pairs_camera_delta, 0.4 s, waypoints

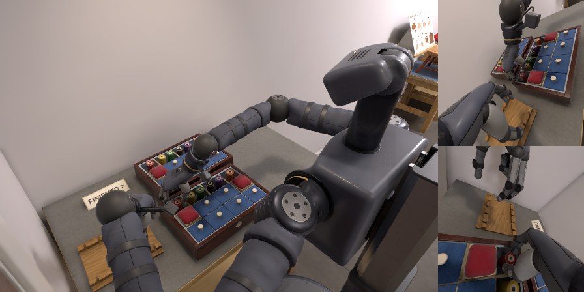R -135 183 913, 2 82 57, -98 13 -16, 22, tips 14 27 125, 23 62 126, 6 66 125, -10 43 56, -22 42 51. L -189 213 750, -1 80 61, 4 60 -80, 60, tips 15 -9 125, 24 -84 125, 6 -84 125, -10 -40 66, -21 -39 60. Base. Camera 776, 0 -80 -60

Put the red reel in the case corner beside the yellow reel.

R: position x=+8 y=-21 z=-7 rotation rx=+0.1 ry=+0.6 rz=+0.6 grip=+13 thumb thumb_x=+1 thumb_y=-7 thumb_z=+0 index index_x=+0 index_y=+12 index_z=+0 middle middle_x=+0 middle_y=+8 middle_z=+0 ring ring_x=+0 ring_y=-2 ring_z=+6 little little_x=+0 little_y=-2 little_z=+5 | L: position x=+0 y=+0 z=+0 thumb thumb_x=+0 thumb_y=+0 thumb_z=+0 index index_x=+0 index_y=+0 index_z=+0 middle middle_x=+0 middle_y=+0 middle_z=+0 ring ring_x=+0 ring_y=+0 ring_z=+0 little little_x=+0 little_y=+0 little_z=+0 | base forward=+0 left=+0 turn_left=+0.0
